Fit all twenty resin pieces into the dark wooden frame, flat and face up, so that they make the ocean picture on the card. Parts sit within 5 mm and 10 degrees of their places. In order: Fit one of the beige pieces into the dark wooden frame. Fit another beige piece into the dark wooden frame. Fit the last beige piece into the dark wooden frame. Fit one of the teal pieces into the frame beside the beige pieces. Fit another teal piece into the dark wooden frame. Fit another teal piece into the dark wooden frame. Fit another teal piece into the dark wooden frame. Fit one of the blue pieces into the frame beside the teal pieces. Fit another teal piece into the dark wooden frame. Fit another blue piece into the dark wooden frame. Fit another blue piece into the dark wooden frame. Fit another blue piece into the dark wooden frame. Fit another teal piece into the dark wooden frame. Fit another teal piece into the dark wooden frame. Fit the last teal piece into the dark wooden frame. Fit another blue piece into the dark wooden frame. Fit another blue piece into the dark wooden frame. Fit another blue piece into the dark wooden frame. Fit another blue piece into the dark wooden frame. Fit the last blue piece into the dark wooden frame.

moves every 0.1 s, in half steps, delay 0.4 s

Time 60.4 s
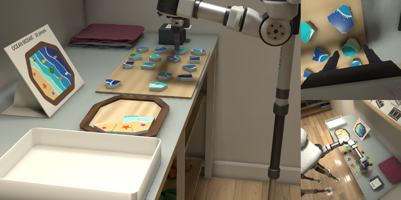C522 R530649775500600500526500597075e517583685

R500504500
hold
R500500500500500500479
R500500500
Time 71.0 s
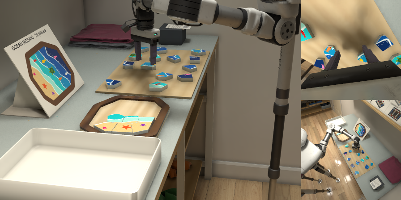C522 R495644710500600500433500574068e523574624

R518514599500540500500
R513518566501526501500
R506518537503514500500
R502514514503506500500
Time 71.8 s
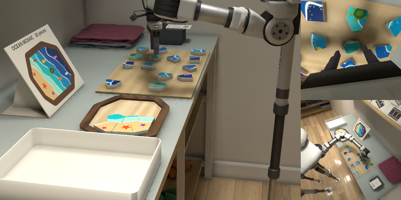C522 R503647752500600500486500599068e514580662

hold
hold
R500504500
R500510500
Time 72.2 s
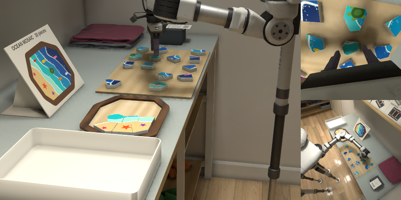C522 R503648753500600501487499599068e514581662

R499518501
R499520501
R500516500
R500510500
R500506500
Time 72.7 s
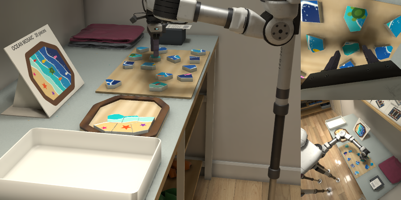C522 R503649753500600501487499599068e514582662

hold
R499502499
R499500499500500500479
R500500500
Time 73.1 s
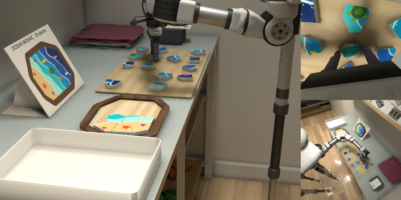C522 R503653753500600501487499599068e513583662

hold
hold
hold
hold
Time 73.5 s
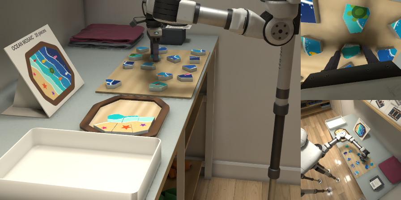C522 R503653753500600501487499599068e513583662

hold
R500500500500500500493
R500500500500500500504
hold
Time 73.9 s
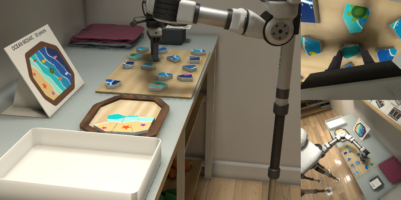C522 R503653753500600501487499599053e513583662

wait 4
R500488500
R500476500
R500468500
R501468499
R500472492500504500500
R498476477500510500500
R497484446500520500500e502496445
R495492413500530500500e504504414
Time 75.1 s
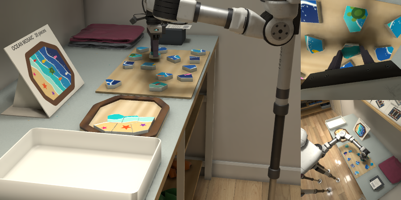C522 R503649753500600501487499599053e514581662

R494498385500540500500
R495500371499546499500
R495500365499550499500
R494500364499550499500
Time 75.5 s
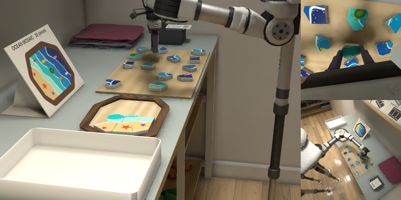C522 R503644748500600501494499600053e514579657

R492500362499550499500
R494502361499550499500
R495502362497550500500
R494500364499550501500
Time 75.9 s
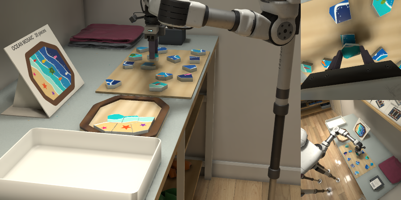C522 R502644722500600501525499597053e518580632

R494500364499550499500
R495500362499550499500
R494500364499550499500
R494500364500550500500
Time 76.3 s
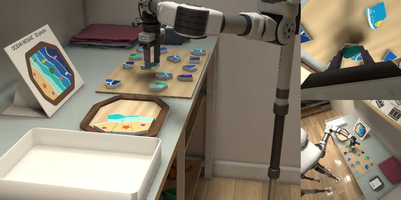C522 R500644697500600501554499584053e530582607

R494500364500550500500
R495500362499552499500
R494500364499552499500
R494500364500550500500
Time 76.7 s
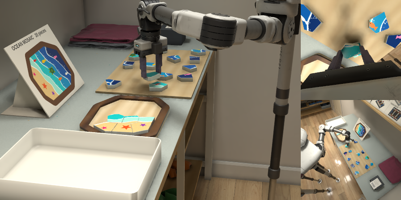C522 R499644669500600500580500560053e548585588

R494500364499550501500
R494500366499550501500
R494504379499546499500
R495508398499538499500
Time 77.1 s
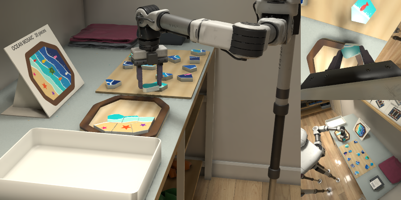C522 R497644637500600500597499523053e566589577

R497510430499526501500
R498510462499516501500
R499508484
hold
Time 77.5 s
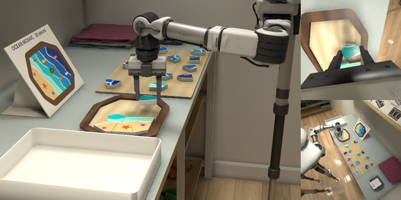C522 R495644610500600500599500488053e578592572

R500502500
hold
hold
hold
